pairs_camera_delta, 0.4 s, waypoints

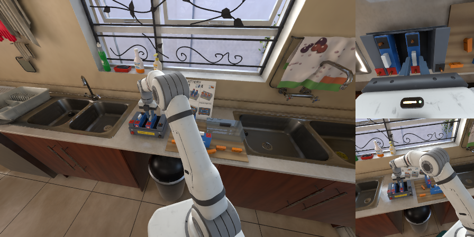R -184 -14 842, 0 75 66, 99 11 -12, 22. Base. Camera 673, 0 -75 -66

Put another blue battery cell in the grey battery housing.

position x=+50 y=-11 z=-39 rotation rx=+0.1 ry=+6.1 rz=+5.3 grip=+7 | base forward=+0 left=+0 turn_left=+0.0
